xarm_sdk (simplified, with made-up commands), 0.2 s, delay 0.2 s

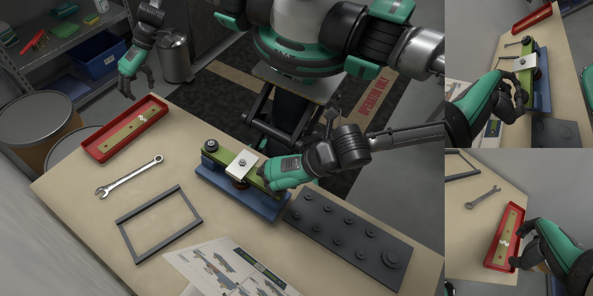R 402 -338 954, -1 1 -100, 98 -20 -1, 54, tips 15 12 125, 24 81 125, 7 81 125, -10 40 66, -22 39 60. L 447 177 952, -1 1 -100, -46 89 1, 3, tips 17 -33 106, 23 -59 108, 6 -44 64, -10 -41 57, -21 -41 52. Base. Camera 772 282 1542, -46 -38 -80, -60 80 -3
right.set_servo_cartesian([401.6, -338.0, 953.7, -179.6, -0.7, 78.7])
right.set_gripper_position(479)
right.move_thumb(14.8, 11.8, 124.6)
right.move_index(23.5, 80.7, 125.2)
right.move_middle(6.6, 80.9, 125.2)
right.move_ring(-10.0, 40.4, 66.1)
right.move_little(-21.5, 39.3, 59.6)
left.set_servo_cartesian([446.8, 177.1, 952.4, 179.5, -0.1, -152.3])
left.set_gripper_position(26)
left.move_thumb(17.2, -33.1, 106.3)
left.move_index(23.4, -58.6, 108.2)
left.move_middle(6.2, -43.6, 63.7)
left.move_ring(-9.6, -41.0, 57.4)
left.move_little(-21.3, -40.6, 52.0)
base.move(0.0, 0.0, 0.0)

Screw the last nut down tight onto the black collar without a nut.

right.set_servo_cartesian([401.7, -338.5, 953.3, -179.5, -0.7, 78.7])
right.set_gripper_position(475)
right.move_thumb(14.9, 12.5, 124.6)
right.move_index(23.5, 80.9, 125.2)
right.move_middle(6.6, 81.0, 125.2)
right.move_ring(-10.1, 40.4, 65.4)
right.move_little(-21.4, 39.4, 59.2)
left.set_servo_cartesian([446.9, 173.9, 953.0, 179.5, -0.5, -203.0])
left.set_gripper_position(0)
left.move_thumb(20.7, -46.1, 99.3)
left.move_index(20.4, -46.3, 100.7)
left.move_middle(6.1, -44.6, 62.5)
left.move_ring(-10.6, -42.6, 55.9)
left.move_little(-21.4, -41.7, 50.5)
base.move(-0.1, 0.0, 0.0)
